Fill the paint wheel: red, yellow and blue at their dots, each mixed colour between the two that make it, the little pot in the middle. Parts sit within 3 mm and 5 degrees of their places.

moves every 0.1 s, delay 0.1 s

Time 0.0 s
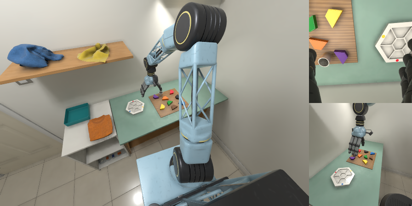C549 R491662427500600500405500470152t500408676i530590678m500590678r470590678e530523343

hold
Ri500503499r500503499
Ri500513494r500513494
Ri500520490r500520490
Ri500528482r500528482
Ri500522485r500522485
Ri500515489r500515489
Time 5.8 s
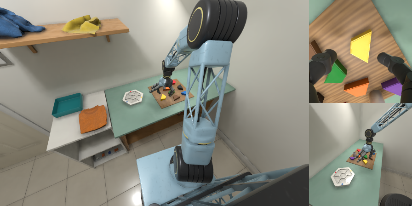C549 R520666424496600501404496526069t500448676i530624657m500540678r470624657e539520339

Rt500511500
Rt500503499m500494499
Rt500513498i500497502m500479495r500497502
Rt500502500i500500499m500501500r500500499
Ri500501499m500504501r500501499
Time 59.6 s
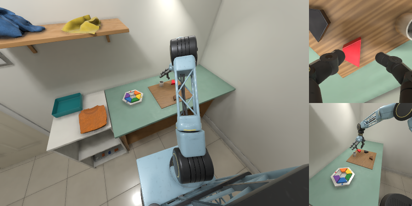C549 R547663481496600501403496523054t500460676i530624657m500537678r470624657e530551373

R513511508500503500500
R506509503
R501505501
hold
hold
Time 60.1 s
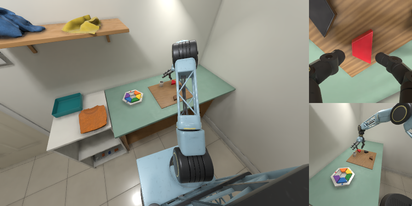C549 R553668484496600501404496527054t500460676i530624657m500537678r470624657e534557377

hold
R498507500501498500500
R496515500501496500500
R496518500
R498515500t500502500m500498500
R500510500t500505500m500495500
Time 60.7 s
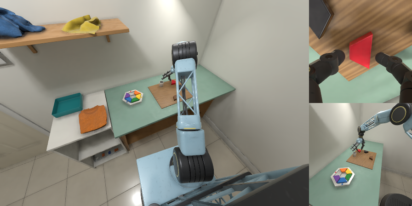C549 R551673484496600501403496523054t500460676i530624657m500537678r470624657e534558378

R500507500t500505500
Rt500505500m500495500
Rt500505500m500495500
Rt500505500m500495500
Rt500505500m500495500
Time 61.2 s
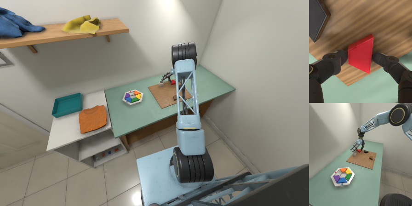C549 R551676484496600501403496523041t500466676i530624657m500530678r470624657e534559379

Rt500502499m500497499
Rt500506498i500496503m500491497r500496503
Rt500509497i500493506m500485495r500493506
R500499500t500511497i500493506m500484495r500493506
R500494500i500492506m500484495r500492506
R500488500i500492506r500492506
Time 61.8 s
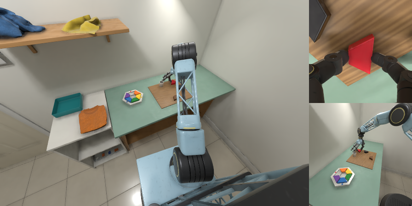C549 R551676484496600501403496523038t500468676i530618663m500529677r470618663e534559379

R499477499500501500500i500492506r500492506
R494468497500504500500i500492505m500484496r500492505
R479463491500508500500i500492505r500492505
R462466485499511500500i500492505r500492505e473476480
R448479480499513499500i500492505r500492505
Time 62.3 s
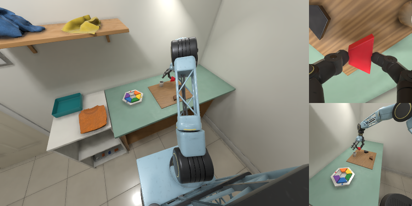C549 R546662481496600502405495531037t500468676i530606671m500529678r470606671e531553374

R442492477499514499500
R440500475500514500500
R440501475500514500500
R439502475500513500500
R438503476499513500500e464492480
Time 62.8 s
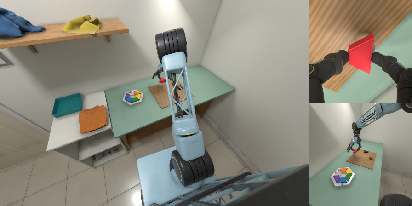C549 R513659468497600503417496555037t500468676i530599675m500529678r470599675e511541361

R439503475499513500500
R439503476499513500500
R440502475500513500500
R440503475500513500500
R439503475500514500500e466499480
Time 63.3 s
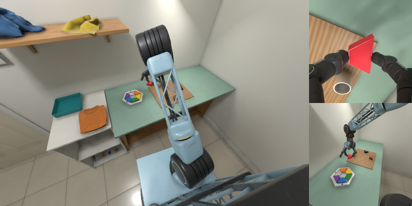C549 R485660457498600503430496572037t500468676i530599675m500529678r470599675e497539353

R440503476499514500500e466502480
R439503476499513500500e467503481
R441504476500513500500e469504481
R447505479500512500500e478503486
R455506481500510500500e492501494
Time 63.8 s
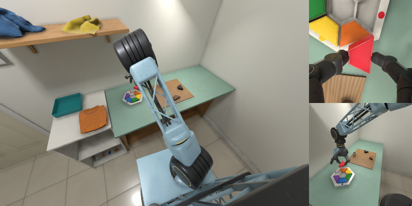C549 R454663444499600504450496587037t500468676i530599675m500529678r470599675e480540343

R466508487500507501500e500500500
R475510490500505501500e498503501
R485511494e496504502
R494510498
hold
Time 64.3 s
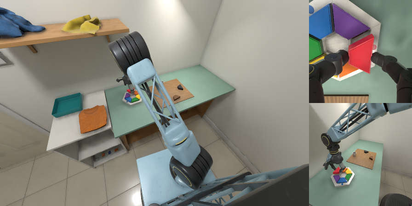C549 R440668439499600504459496591037t500468676i530599675m500529678r470599675e476542342

R501502500
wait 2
R500500500
R500502500
R500504500501501500500
R500505500
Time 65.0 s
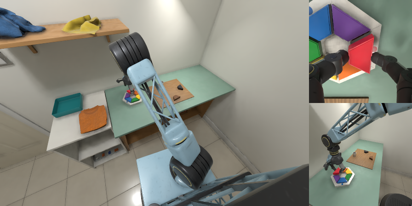C549 R440669439499600504459496591037t500468676i530599675m500529678r470599675e476542342

R500504500
R500504500
R500505500
R500505500
R500505500
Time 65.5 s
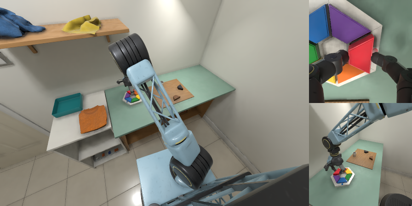C549 R440672439499600504459495591037t500468676i530599675m500529678r470599675e475543343

R500504500
R500504500
R501505500
R501505500
hold
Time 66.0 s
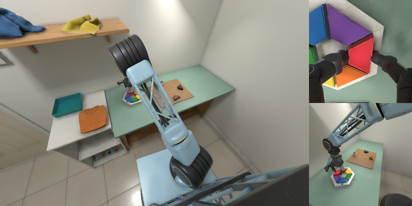C549 R440674439499600504459495591037t500468676i530599675m500529678r470599675e475544343

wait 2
Rt500505499m500492498
R500499500t500499500m500499500
Rm500501500
R500499500
R500499500t500499500m500501500
R500498500
R500495500t500495500i500502499m500505500r500502499
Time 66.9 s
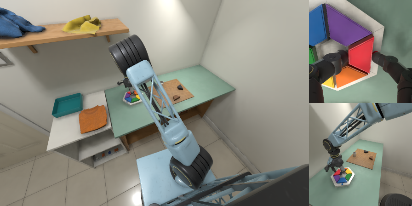C549 R440675439499600504459495591042t500466676i530599675m500531678r470599675e475544343

R500492500t500491500i500513492m500508500r500513492
R501489500t500493500i500515491m500508500r500515491
R503485501t500501500i500514491m500501500r500514491
R512479505t500499500i500511491m500501500r500511491
R525475511t500498500m500502500
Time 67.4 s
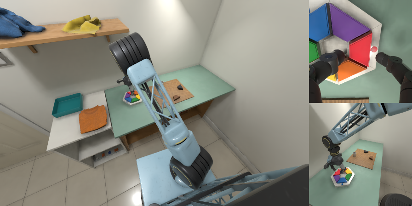C549 R441669439498600505459495591054t500460676i530615666m500538678r470615666e476542342

R540478518500501500500i500505496r500505496
R550484522499502500500
R556491524499503500500
R557494525500503500500i500505496r500505496e521500514
R557494524500503500500i500505495r500505495
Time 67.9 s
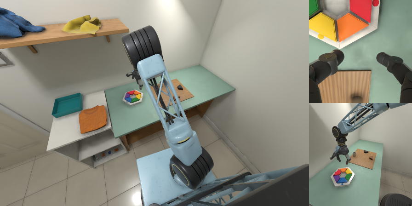C549 R464661449499600504462496592058t500458676i530620661m500540678r470620661e487538345

R556494524
R557495525500502500500i500504496r500504496
R557495525500503500500
R557495524500503500500
R556496524500503499500
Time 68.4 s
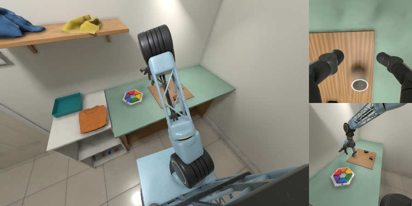C549 R493657462498600504466496594058t500458676i530621661m500540678r470621661e499539353

R551499522e518509517
R542501519500502500500e515509515
R533504514i500505496r500505496
R525508510
R513510506
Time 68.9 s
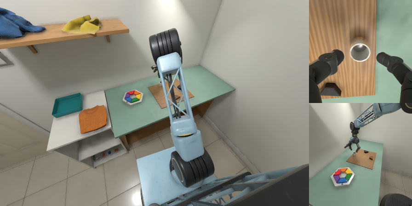C549 R515658471499600503469496595058t500458676i530623659m500540678r470623659e508543362

R505509502i500501499r500501499
hold
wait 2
R500500500
R500501500
R500507500
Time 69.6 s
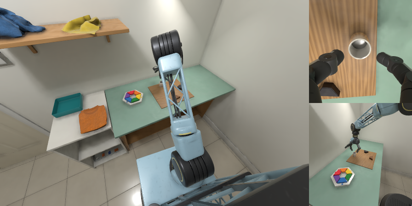C549 R517661472499600504469496595058t500458676i530625657m500540678r470625657e510545364

R499514500
R499517500
R499515500
R500512500
R500512500t500502500m500498500
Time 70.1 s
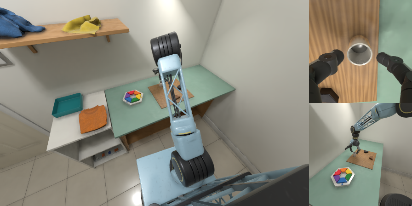C549 R517667472499600504469496595058t500458676i530625657m500540678r470625657e510547366

R500509500t500505500m500495500
R500506500
Rt500505500m500495500
Rt500505500m500494500
Rt500505500
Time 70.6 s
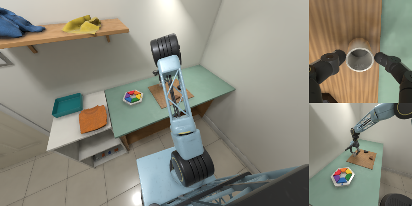C549 R517671472499600504469496595050t500462676i530625657m500535678r470625657e509549367

Rt500505500m500494500
Rt500503499i500498501m500494498r500498501
Rt500507498i500495505m500488496r500495505
Rt500510497i500493506m500483494r500493506
R500499499t500511497i500492506m500484495r500492506
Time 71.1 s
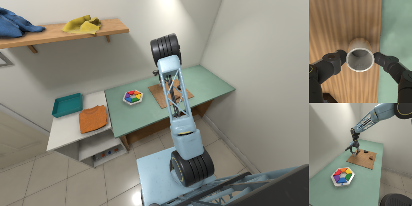C549 R517671472499600504469496595044t500465676i530622659m500531678r470622659e509549367

R500494499t500512497i500492506m500484496r500492506
R499489499i500492506r500492506
R493481496i500492505r500492505
R484477490i500492505r500492505
R468478480i500492505r500492505
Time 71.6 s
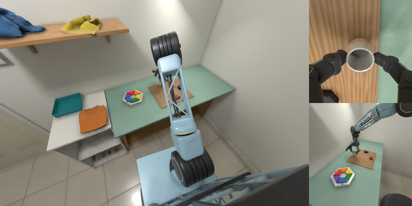C549 R515666471499600504469496595043t500465676i530609669m500531678r470609669e509547365

R456484471i500492505r500492505e477481473
R447491467i500492505r500492505
R446495466
R446497466
R445497465
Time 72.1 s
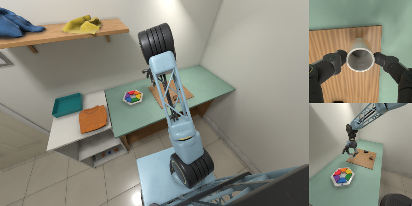C549 R492660456499600504469496595043t500465676i530599675m500531678r470599675e499538352

R445497465500500500500
R446498466
R446498466
R446498466e477496476
R452499469e480497479
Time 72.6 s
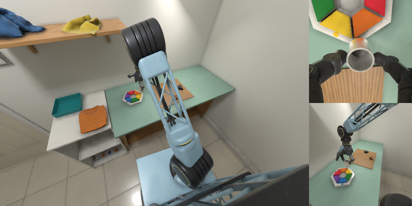C549 R463659439499600504469495595043t500465676i530598675m500531678r470598675e489532339

R459502474e491497488
R470506481e498499496
R477509485e500501501
R486510491e499502503
R495509497e499502504
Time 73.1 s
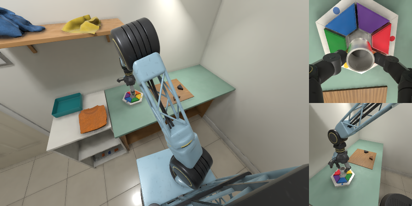C549 R446661427499600504469496595043t500465676i530598675m500531678r470598675e484531333

R500506500e499502503
Re500501501
hold
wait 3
R501501500
R501504501499500500500
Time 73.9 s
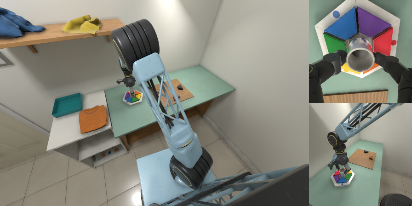C549 R445663427499600504469496595043t500465676i530598675m500531678r470598675e483532334

R501505501
R501505500
R501505499
R500505500
R500506501
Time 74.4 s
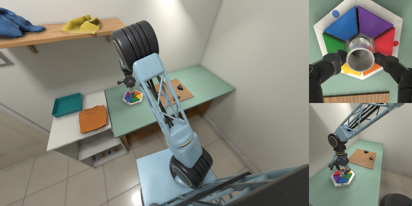C549 R446666427499600503469497595043t500465676i530598675m500531678r470598675e483533335

R500505500
R500505500
R500505500
R500505500
R500505500
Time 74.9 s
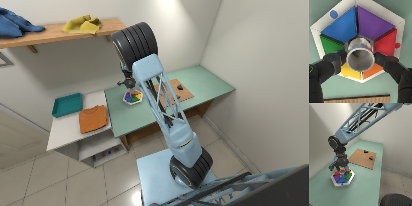C549 R446669427499600503469497595043t500465676i530598675m500531678r470598675e482534337

R500503500
hold
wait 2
Rt500508498m500487497
R500498500t500503499m500496499
Rt500499500m500501500
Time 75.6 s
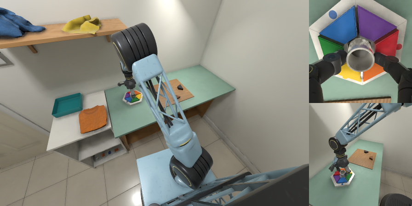C549 R446670427499600503469497595043t500465676i530598675m500532678r470598675e482535337

hold
Rt500499500
R501499500t500499500m500501500
R501496499t500497500m500503500
R500492500t500493500i500509495m500508500r500509495
R500487500t500491500i500515491m500508500r500515491
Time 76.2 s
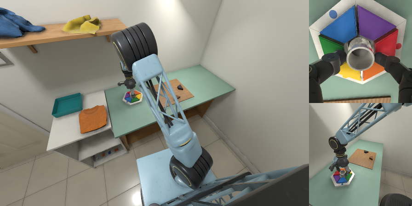C549 R446669427499600503469496595048t500463676i530598675m500534678r470598675e482534337

R499481500t500499500i500515490m500501500r500515490
R495470498t500498500i500513491m500501500r500513491
R488462496t500496500i500512490m500504500r500512490
R480465493t500492500i500510492m500508500r500510492e508491491
R476474492t500489500i500507494m500511500r500507494e506494495
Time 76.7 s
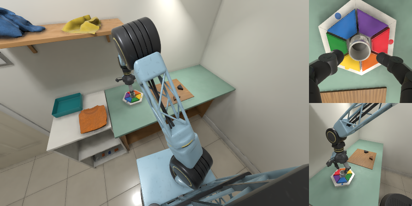C549 R444657427499600503469496595060t500457676i530617663m500540678r470617663e485530332

R480484494t500488500m500512500
R487491496m500509500
R494497498t500494500
R498499499
hold
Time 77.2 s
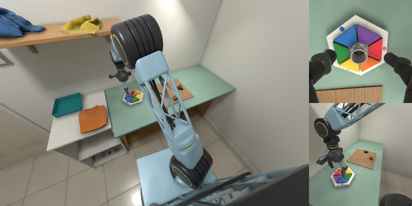C549 R435649424499600503469496595087t500444676i530624657m500554678r470624657e485528330

Rm500501500
hold
hold
hold
hold
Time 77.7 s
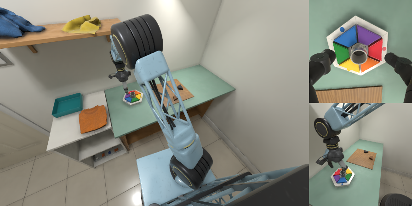C549 R435649424499600503469497595089t500443676i530624657m500555678r470624657e486528330

hold
hold
hold
hold
hold
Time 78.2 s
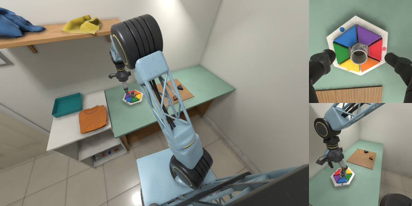C549 R435649424499600503469497595089t500443676i530624657m500555678r470624657e486528330

done
